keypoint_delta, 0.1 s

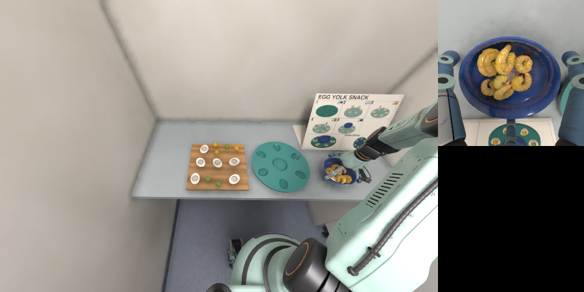R 578 652 313, 0 100 1, -84 0 55, 142, tips 0 -90 142, 78 45 142, -78 45 142. Base. Head 0 54. Camera 642, 0 81 58, 100 0 0

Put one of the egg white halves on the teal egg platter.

R499474500499499500499499500t500503502i498499501m502499501 B500500500 E499500
